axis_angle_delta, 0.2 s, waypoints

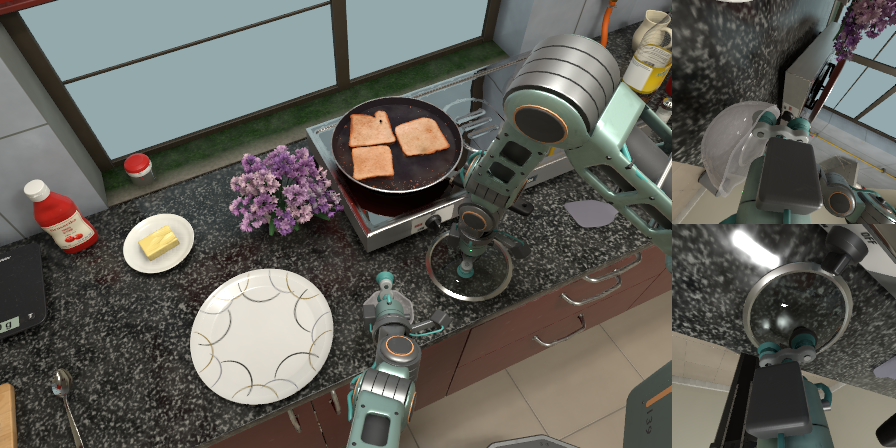R 401 -346 58, 0 -3 -100, 0 -100 3, 0. L 534 -218 82, 38 -83 -41, 16 -37 91, 0. Camera 400 224 958, 26 -51 -82, -93 -37 -6

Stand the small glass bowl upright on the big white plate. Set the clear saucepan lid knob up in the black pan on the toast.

right position: 0.0 -0.1 0.6; rotation: 0.98 -0.21 -0.02 1.3
left position: 0.1 0.0 0.0; rotation: -0.95 -0.30 -0.11 1.3
